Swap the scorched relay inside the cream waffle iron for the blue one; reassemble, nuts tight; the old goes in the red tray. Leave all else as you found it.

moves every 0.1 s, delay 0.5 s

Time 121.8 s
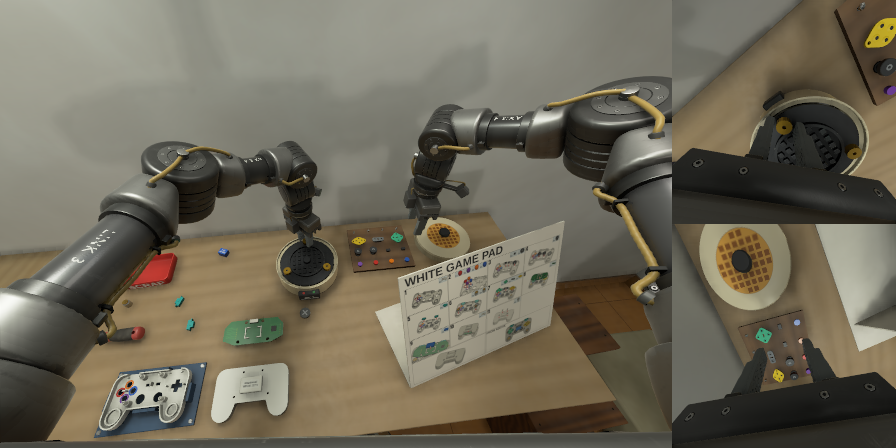C550 R556640367500600500506500400050e586542319 L475659369500600499565499424028e434565322

L497505484498567500500e534512495
L498505484498567500500e535513496
L498505484497567500500e536513494
L498505484497567500500e535513495
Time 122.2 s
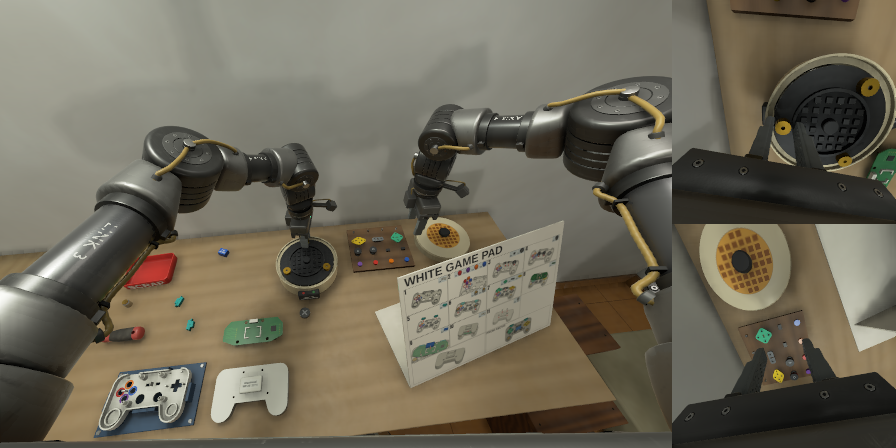C550 R556640367500600500506500400050e586542319 L475659369500600498481498402028e436559322

L498505485497566499500e534512495
L498506484497567499500e533512495
L498505485498567499500e533510496
L498504486498567500500e534511495
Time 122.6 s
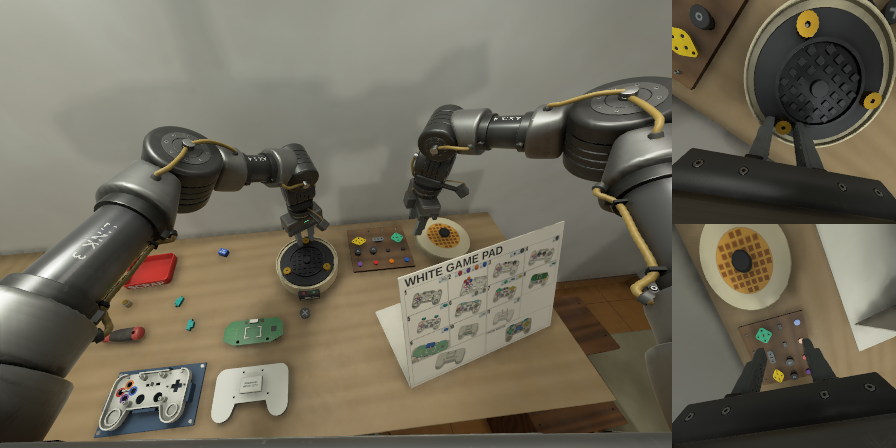C550 R556640367500600500506500400050e586542319 L475659369499600499412499453028e436559322

L498506485497566500500e535511495
L498506485497566500500e535512495
L498503486498567499500e531510496
L498504485497566499500e533512495
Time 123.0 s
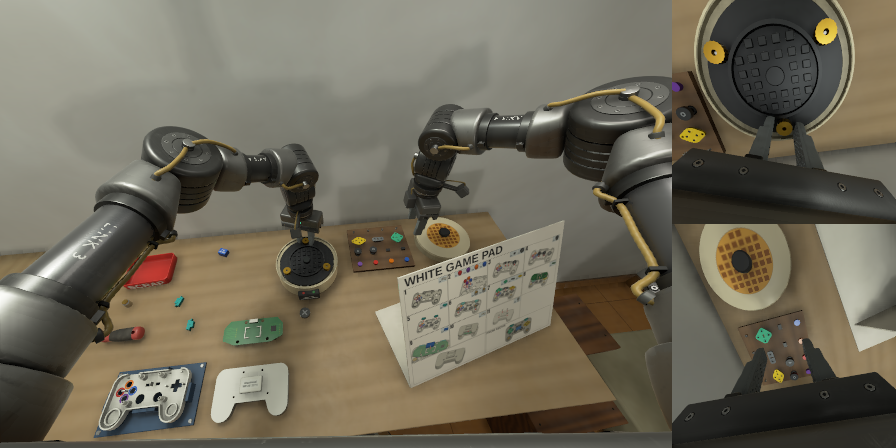C550 R556640367500600500506500400050e586542319 L475659369499600500408499539028e436559322

L497506485497566500500e535511495
L497504488498561500472e537504496
L497504487498541500500
L497505487498518501500
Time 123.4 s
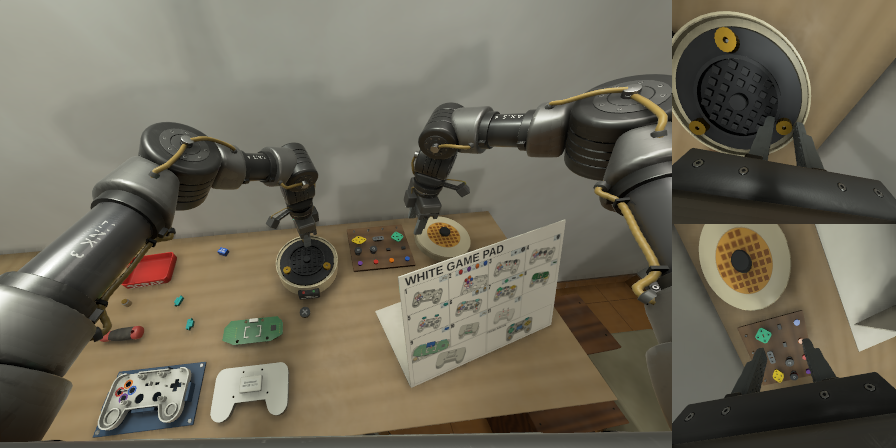C550 R556639367500600500506500400050e586542319 L475659369499600500472500596028e436558322

hold
L497504487498498501500
L497505486498478501500
L498505485498455501500
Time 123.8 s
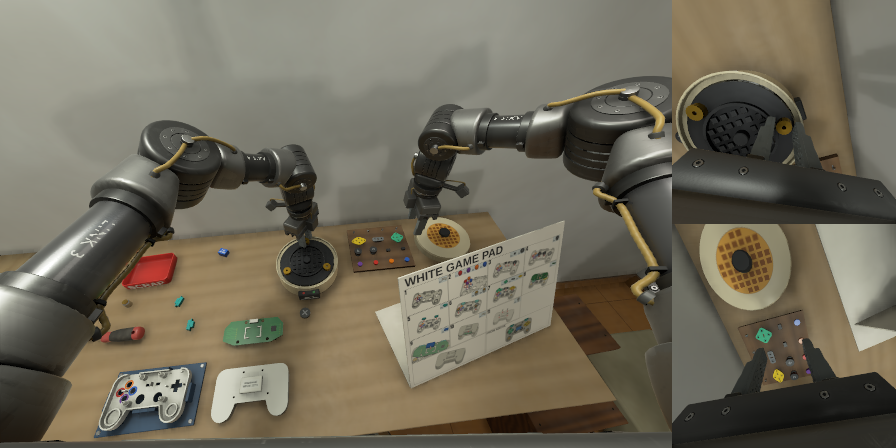C550 R556639367500600500506500400050e586542319 L475659369500600500553500585021e436557322

L499505483498441501500
L501505482498438501500
L502505481498439501500
L503504480498440501500
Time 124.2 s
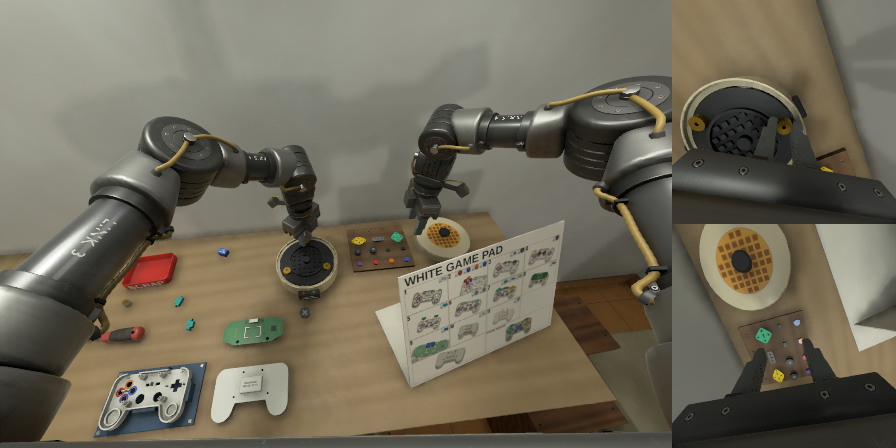C550 R556639367500600500506500400050e586542319 L475659369500600500555500583020e437556322

L505504479498440500500
L505504479497440501500
L505504479497440501500e543512493
L505504479498441501500e541504495
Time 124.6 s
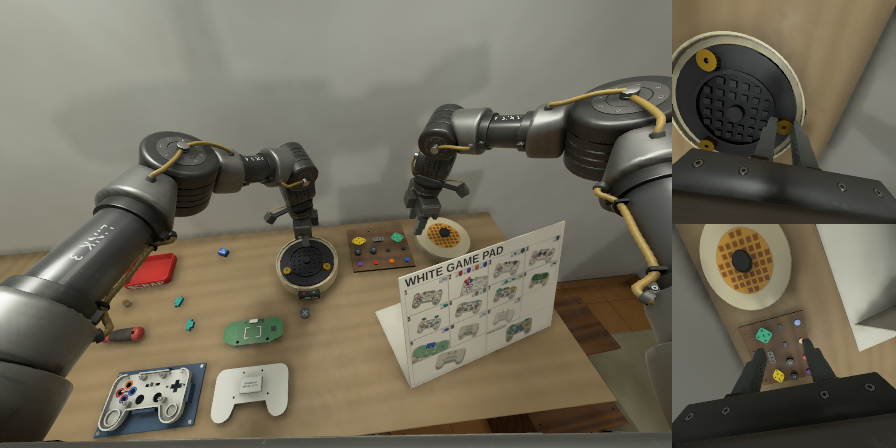C550 R556639367500600500506500400050e586542319 L475659369499600500476500597020e435561322

L505504478498441501500e539503496
L505504478497441501500e542505495
L505505478497441501500e542505495
L505505478497441502500e543505494
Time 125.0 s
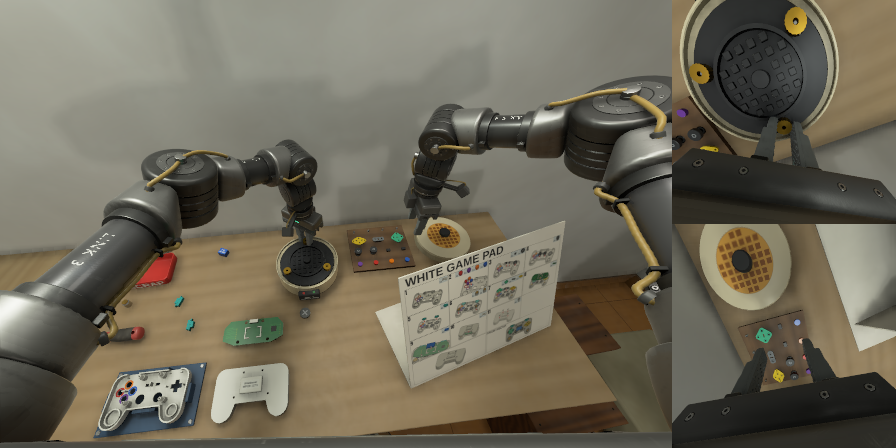C550 R556639367500600500506500400050e586542319 L476659369499600499409499542020e434567321

L505505478497441502500e543506494
L505505478497442502500e542506494
L505505478497442502500e541505494
L505505478497442501500e540506496
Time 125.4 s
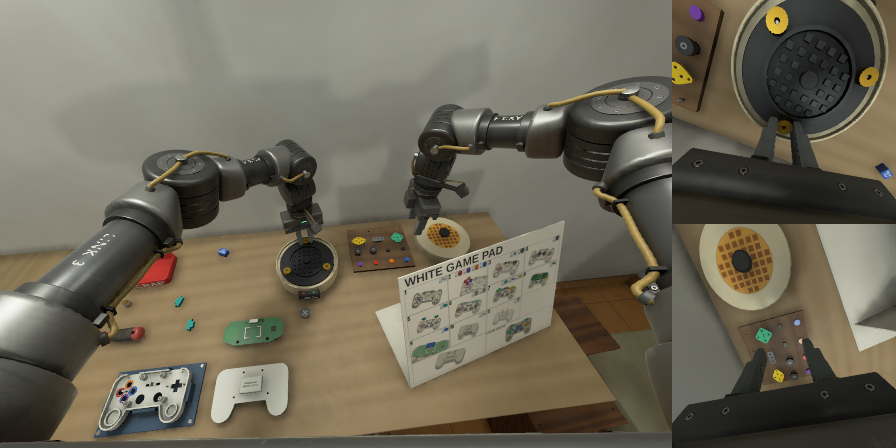C550 R556640367500600500506500400050e586542319 L475659369500600499410499456020e434567321

L505504478497441501500e539506495
L505505478497440501500e539505495
L506504478498440501500e538506496
L506504479498441501500e538507495
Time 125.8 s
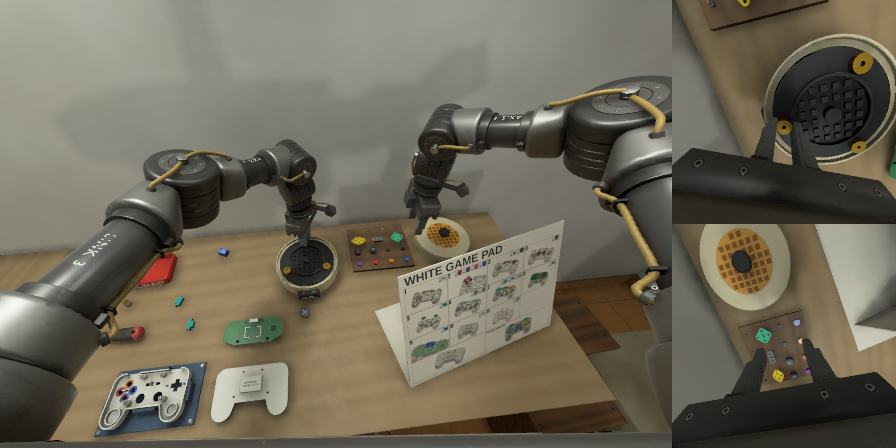C550 R556639367500600500506500400050e586542320 L475659370500600499477499403020e434567322

L506504479497441501500e540507494
L506504479497445501510e541505495
L506504479498466500508e538504497
L506504479498490500500e538502496
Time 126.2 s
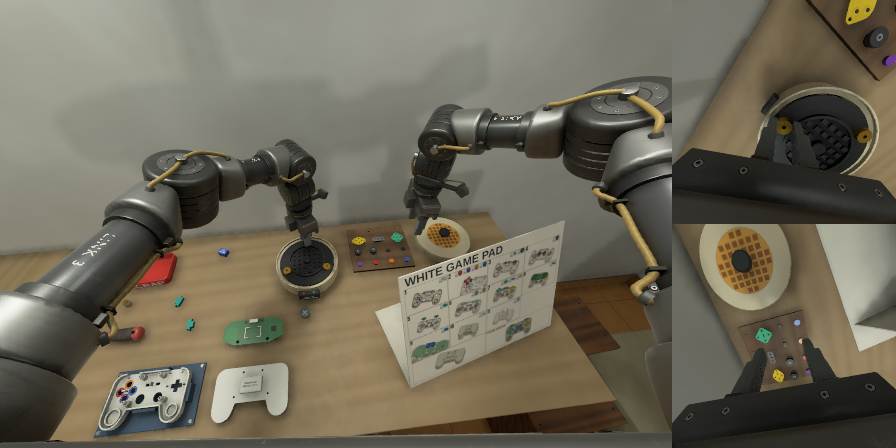C550 R556640367500600500506500400050e586542319 L475659369500600499561499421020e434567321

Le540503496
L505504481
hold
hold
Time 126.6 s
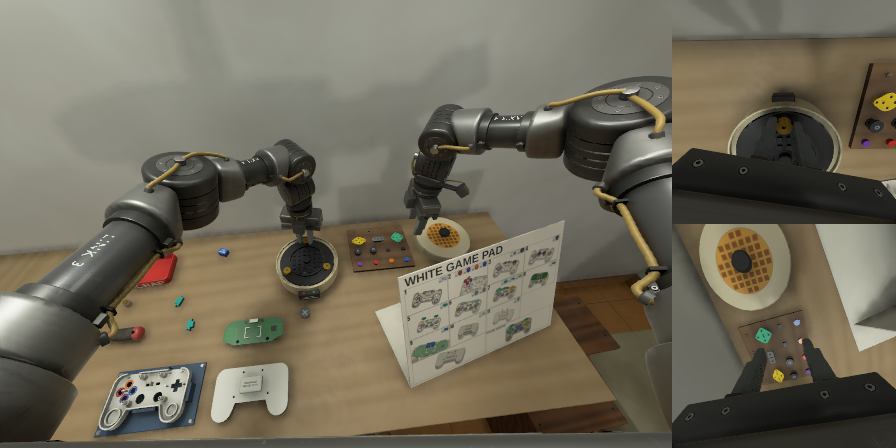C550 R556639367500600500506500400050e586542319 L475659369500600499600500493028e434568321

hold
hold
hold
L504504480497529499500
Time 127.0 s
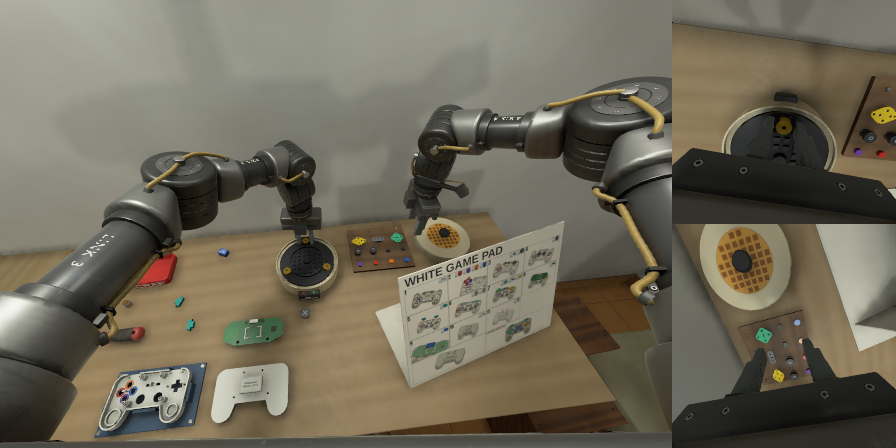C550 R556640367500600500506500400050e586542319 L475659369500600499600500499028e434568321

L503505480497553499500
L502504481497568499500
L501504481498568499500e541492498
L499504483498568499500e540491498
L499505483497567500500e542496495
L498505484497567500500e540504494
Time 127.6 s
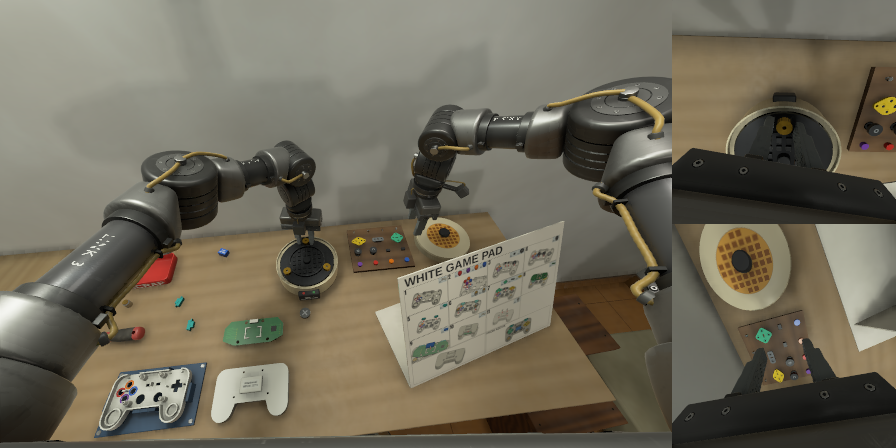C550 R556640367500600500506500400050e586542319 L475659369501600499598499479028e434568321

L498504485497567500500e538510494
L497506484497567499500e535513494
L497506484497567499500e535513495
L497505484498566499500e533512496
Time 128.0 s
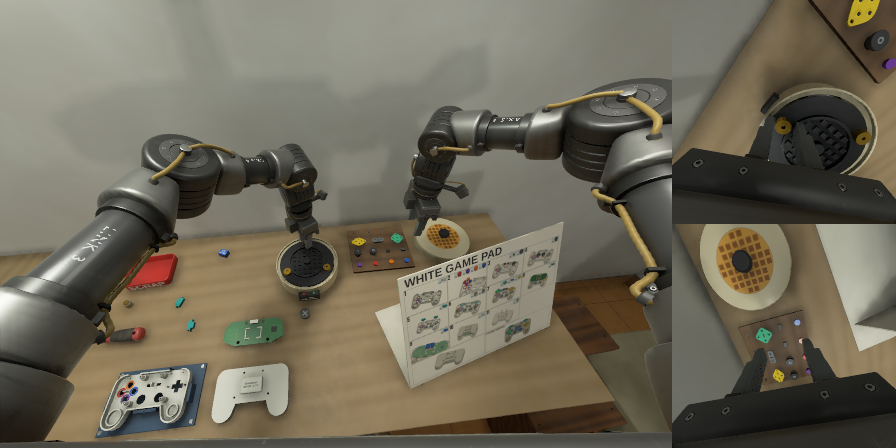C550 R556640367500600500506500400050e586542319 L475660369500600499545499411028e435561322

L497506484498566500500e534513495
L497505484498566500500e534512496
L499506484497567500500e537514495
L498505485497567500500e536511495
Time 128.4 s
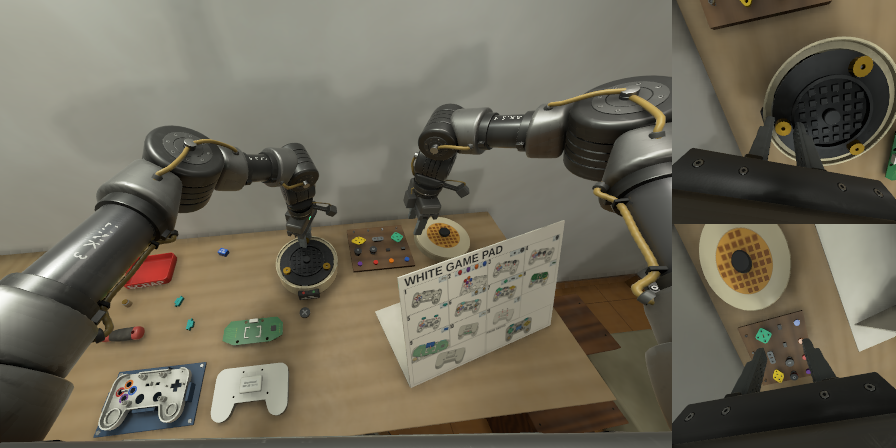C550 R556640367500600500506500400050e586542319 L475659369500600499459498409028e436559322

L499506485497567499500e534511494
L498504486498567499500e532510496
L497504485498567499500e532512496
L497505485497567500500e535511495
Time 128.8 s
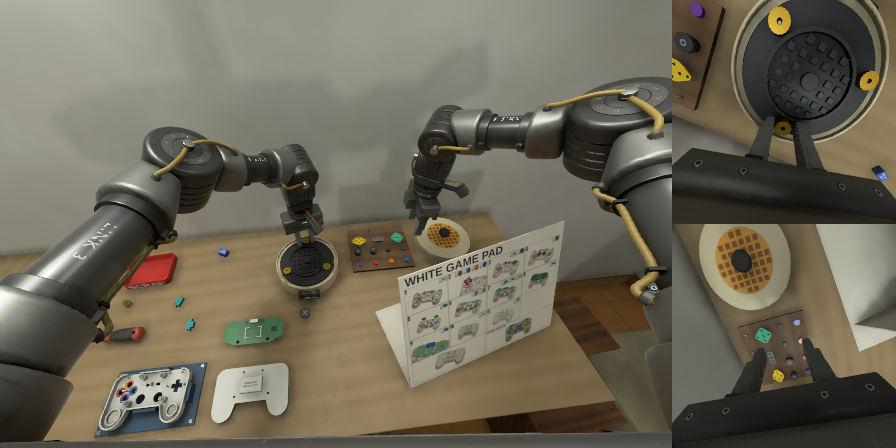C550 R556640367500600500506500400050e586542319 L475659369499600500403499474028e436559322

L498505485497566500500e536512496
L499506485498567500500e534513497
L498503486498567499500e532509497
L497506485497566500500e537506496
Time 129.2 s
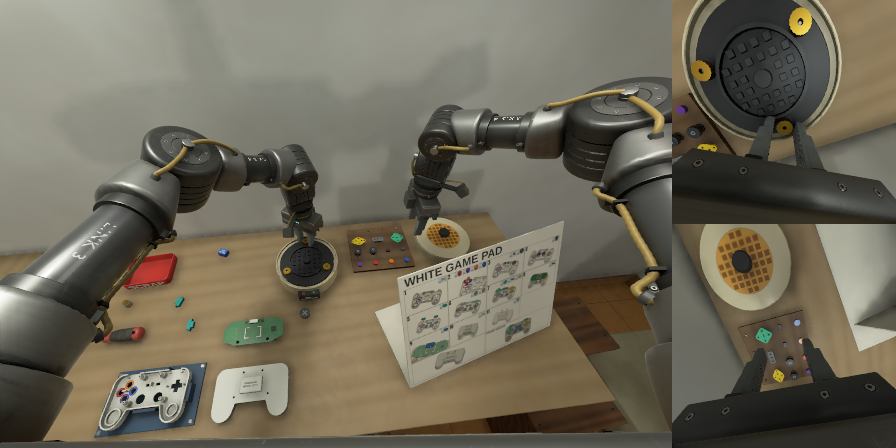C550 R556640367500600500506500400050e586542319 L475659369499600500419499559028e436559322

L497504489498562500472
L497503489498541500500
hold
L496504489
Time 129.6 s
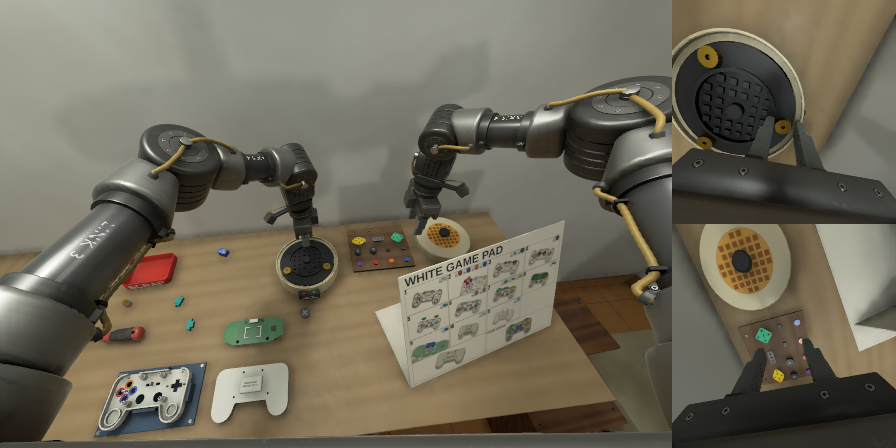C550 R556639367500600500506500400050e586542319 L475659369500600500494500600028e435558322

L496504489499497501500
L497504487499477501500
L497505486498454501500
L498505485498441501500
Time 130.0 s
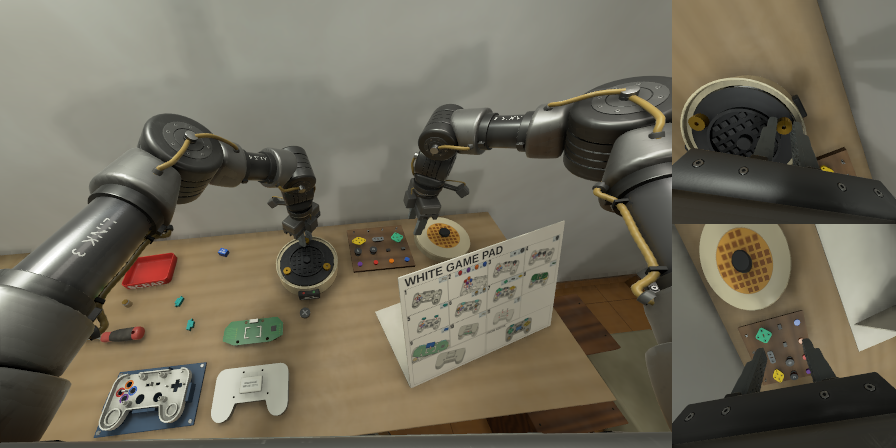C550 R556639367500600500506500400050e586542319 L475659369500600500559500581020e437555322

L499505483498437501500
L500505482498437501500
L502505480497438501500
L503504480497439501500
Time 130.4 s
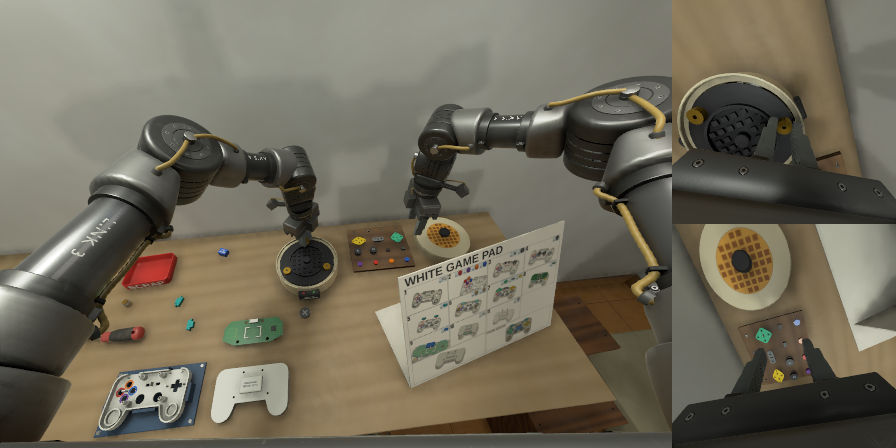C550 R556639367500600500506500400050e586542319 L475659369500600500542500591019e437555322

L504504479497440501500
L505504478497441501500
L505504478497441501500e541509494
L505504478497441502500e543503494
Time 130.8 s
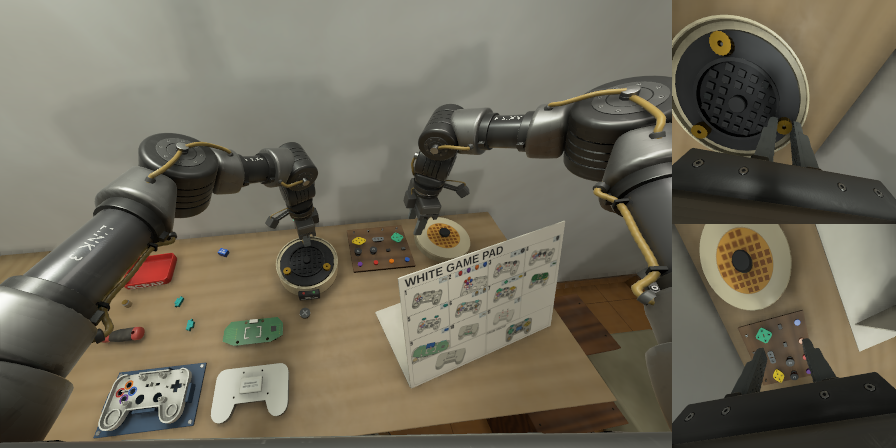C550 R556639367500600500506500400050e586542319 L476659369500600500457500590019e434561322

L505504478498442502500e542501495
L505504477498441502500e542505496
L505504477497442502500e543504494
L505504477497441501500e541505496
